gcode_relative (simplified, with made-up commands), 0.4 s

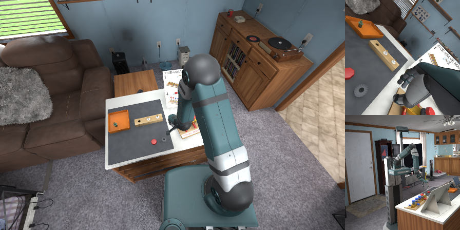R 464 171 938, 0 0 -100, 93 36 0, 26, tips 15 26 124, 24 68 126, 6 68 125. Base. Head 0 56. Camera 11 173 1744, 56 0 -83, 0 -100 0

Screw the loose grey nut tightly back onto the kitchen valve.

G91 G1 X-32.5 Y38.3 Z-13.3 A0.3 B0.2 C6.4 S37.8
M100 (thumb) -0.1 -5.1 0.0
M100 (index) 0.0 5.2 0.0
M100 (middle) 0.0 5.2 0.0
